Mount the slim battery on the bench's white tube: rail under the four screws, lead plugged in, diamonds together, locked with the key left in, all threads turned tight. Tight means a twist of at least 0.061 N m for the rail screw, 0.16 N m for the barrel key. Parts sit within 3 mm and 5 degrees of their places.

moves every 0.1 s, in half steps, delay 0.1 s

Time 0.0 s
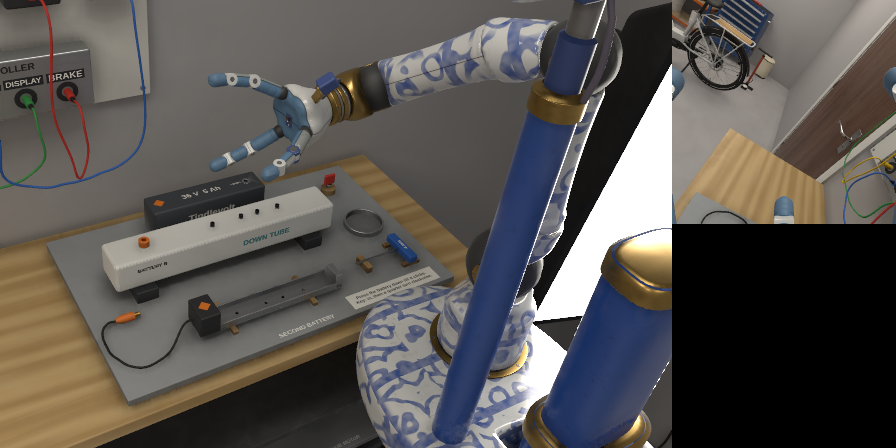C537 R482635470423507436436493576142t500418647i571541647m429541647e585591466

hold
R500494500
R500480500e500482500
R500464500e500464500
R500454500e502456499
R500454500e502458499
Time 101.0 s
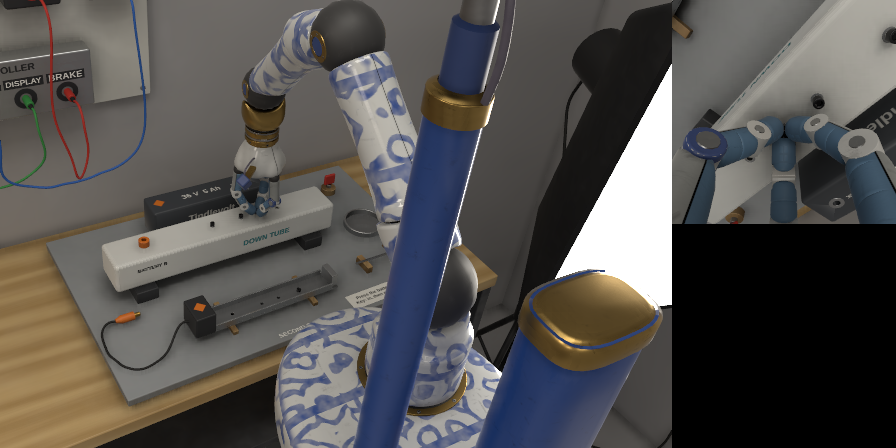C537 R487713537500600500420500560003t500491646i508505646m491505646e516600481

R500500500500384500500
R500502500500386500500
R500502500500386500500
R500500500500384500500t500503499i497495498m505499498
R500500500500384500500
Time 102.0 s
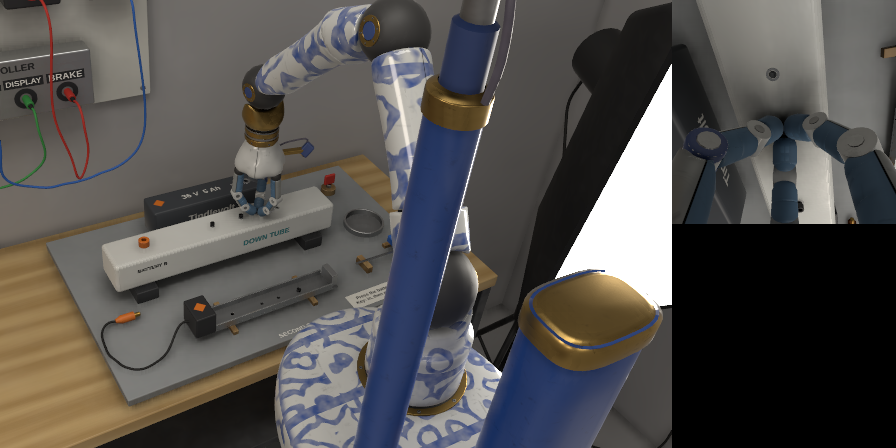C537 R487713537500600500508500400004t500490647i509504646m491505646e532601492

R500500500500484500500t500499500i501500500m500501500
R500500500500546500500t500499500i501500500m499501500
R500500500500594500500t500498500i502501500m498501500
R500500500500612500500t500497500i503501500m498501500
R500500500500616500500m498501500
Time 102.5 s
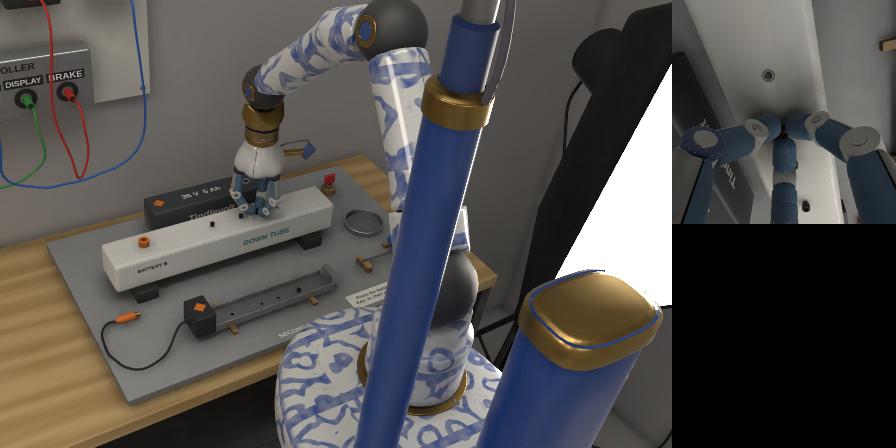C537 R487713537500600500461500408009t500488647i511505647m489507646e529600490

R500500500500616500500m499501500
R500500500500616500500t500499500m501500500
R500500500500616500500m501500500
R500500500500616500500t500499500i500501500
R500500500500616500500
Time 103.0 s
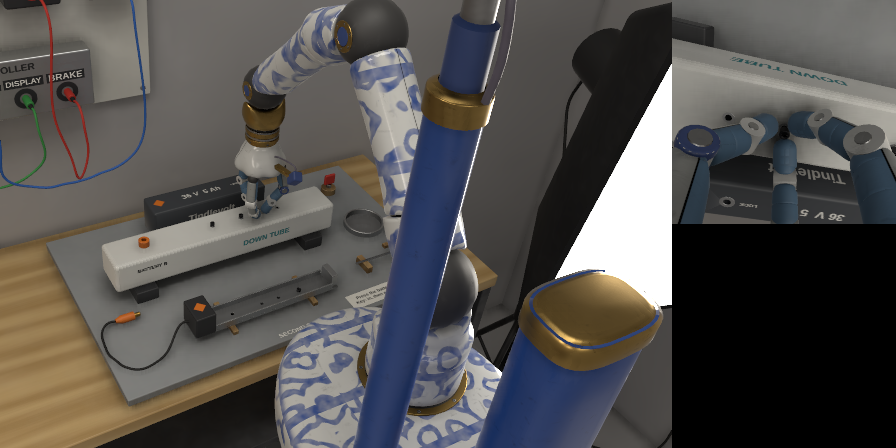C537 R487713537500600499400500495011t500486646i512505646m489507646e522599485

R502498499500614500500
R502498499500614500500t500501500e468502479
R500500500500616500500t500501500m499500500
R498500501500616500500i500501500
R500500500500616500500
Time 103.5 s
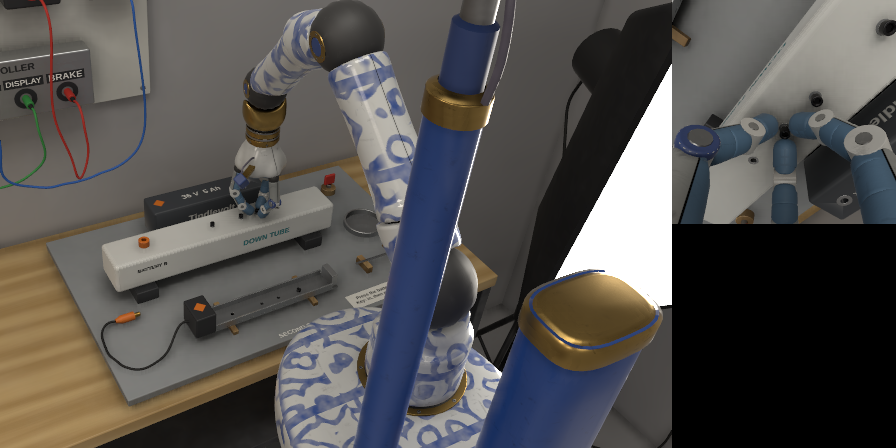C537 R487713537500600499441500581011t500487646i512506647m489507646e515600481

R500500500500616500500t500499500
R500500500500616500500
R500500500500614500500
R502500499500614500500
R502500499500616500500
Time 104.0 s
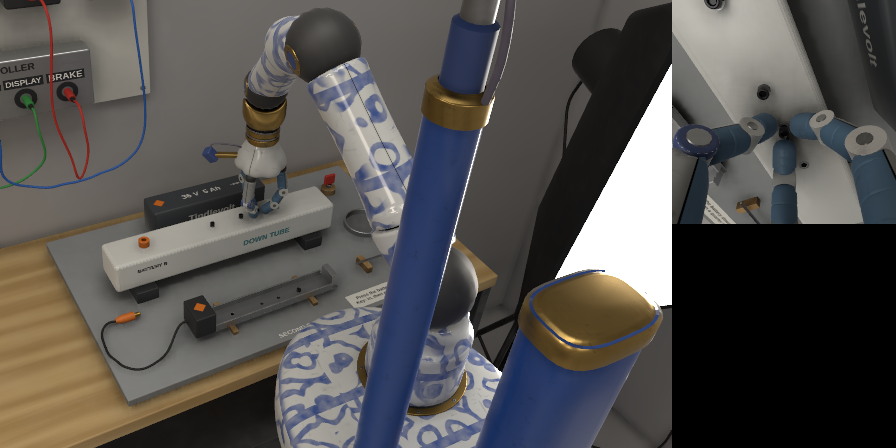C537 R487713537499600500555501584012t500486647i512507647m488507646e506602475

R500500500500616500500
R500498500500616500500
R500500500500616500500e462520477
R499500498500614500500
R499500498499614498500t500503500i497499500m501499500
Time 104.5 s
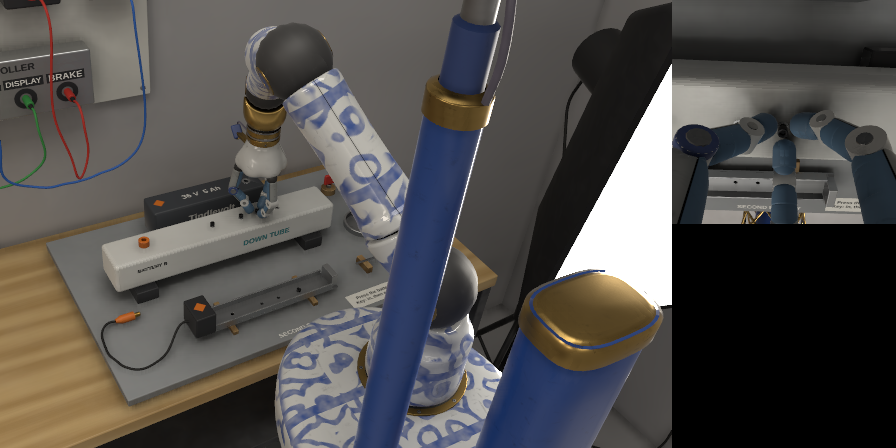C537 R487713537499600500599501488012t500486647i512507647m488507646e497606470

R500500500499616498500t500505500i496498500m503498500
R501500502502608499500t500505500i496498500
R500500500502566499500t500505500i495497500m504498500
R502500499500522500500t500501500i499499500m500499500
Rt500504498i495497497m504497498
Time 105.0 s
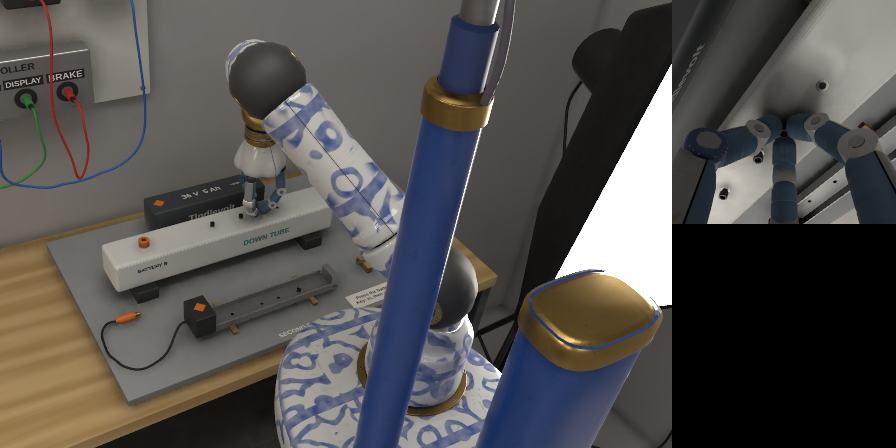C537 R487713537500600500565500424005t500489648i509505648m491506647e492610467

Rt500505497m504497497
R500500500500492500500t500506497i494497497m506497497
R500502500500450500500m505497498
R502502499500406500500
R502502499500388500500
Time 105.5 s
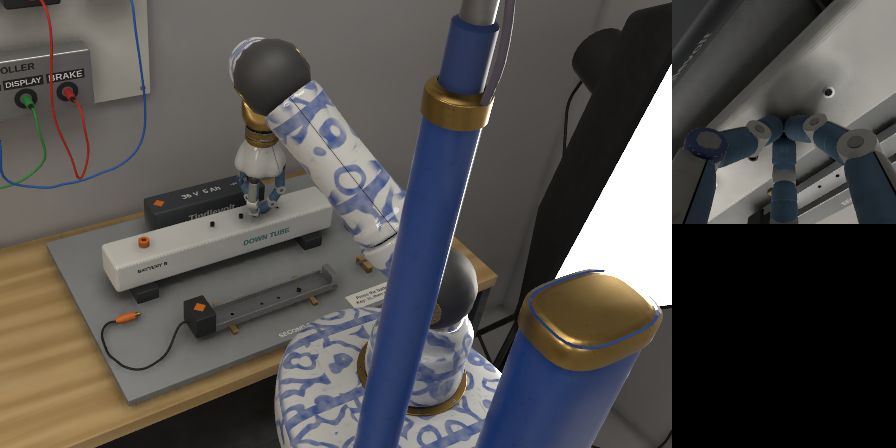C537 R487713537500600500588500453003t500490647i508505647m491504646e495608469

R502502499500386500500
R502502499500384500500
R502502499500384500500
R502502499499384498500e525488516
R502502499499384498500
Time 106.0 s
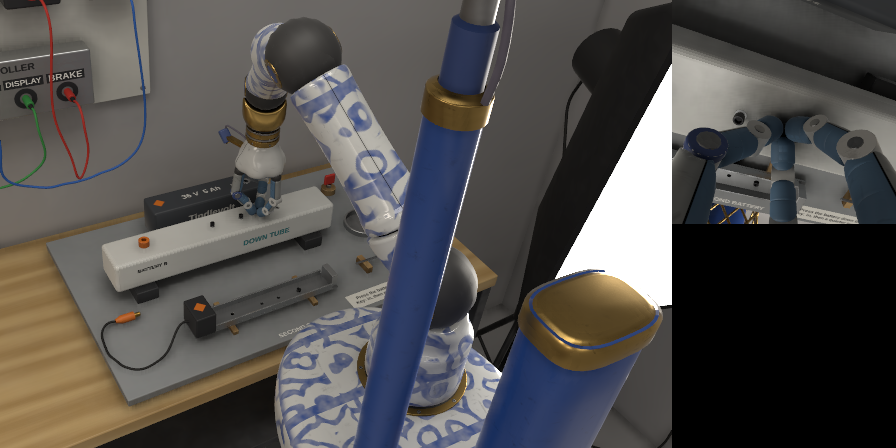C537 R487713537499600500588500548003t500490647i508505647m491504646e502604473

R502502499500384500500i496495497m505499498
R502502499498384501500
R502502499498384501500
R500502500500382500500
R500502500500384500500
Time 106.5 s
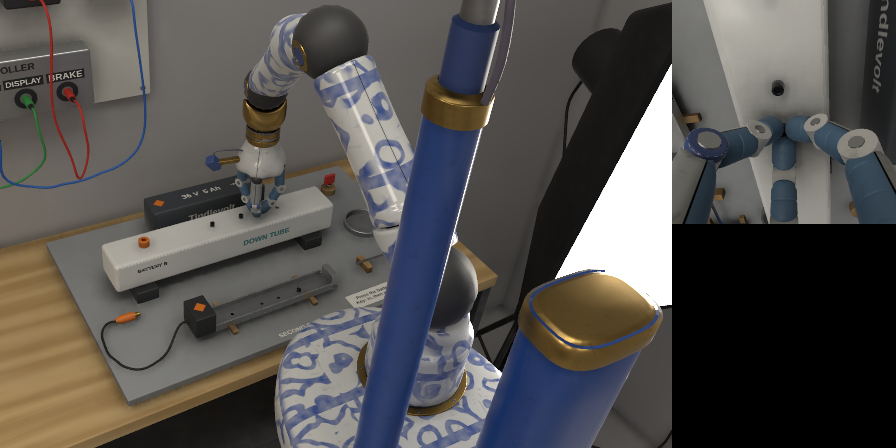C537 R487713537499600500485500599003t500491647i508505647m492505647e512600478

R502502499499386498500
R502500499499384498500
R500500500500384500500
R500502500498384501500e523500517
R502502499498384501500
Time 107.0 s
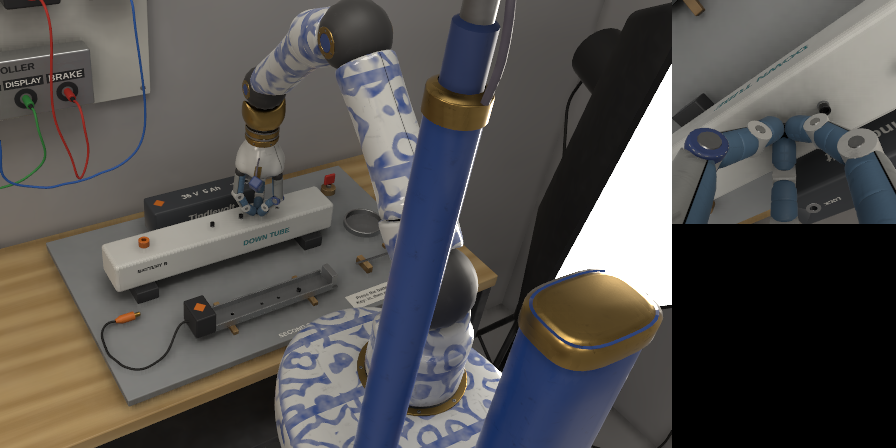C537 R487713537500600499405500531003t500491646i509505647m492505647e519599483

R500502500500384500500
R500500500500384500500
R500502500500384500500
R502502499500386500500
R502500499500384500500
